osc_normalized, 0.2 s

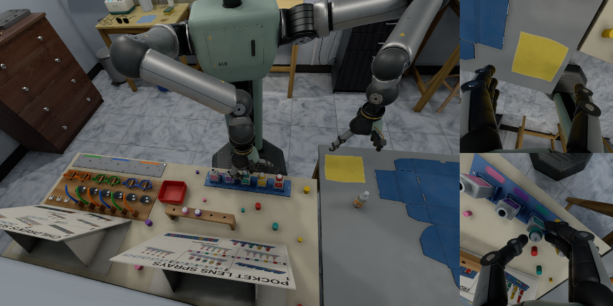R 485 4 857, -1 0 -100, -47 88 0, 27, tips 0 -23 144, 23 22 146, 0 22 146, -23 94 136. L 419 393 890, -1 0 -100, 4 -100 0, 126, tips 0 76 145, 23 -74 147, 0 -74 147, -23 -74 147. Base. Camera 916 24 1557, -60 -9 -79, 1 99 -12

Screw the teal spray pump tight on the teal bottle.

[-0.018, 0.016, -0.002, 0.005, -0.008, 0.702, 0.54, 0.000, 0.000, 0.000, 0.000, 0.000, 0.000, 0.000, 0.000, 0.000, 0.000, 0.013, -0.013, 0.000, 0.000, 0.000, 0.000, 0.000, 0.000, -1.00, 0.000, 0.000, 0.000, 0.000, 0.000, 0.000, 0.000, 0.000, 0.000, 0.000, 0.000, 0.000, 0.000, 0.000, 0.000]
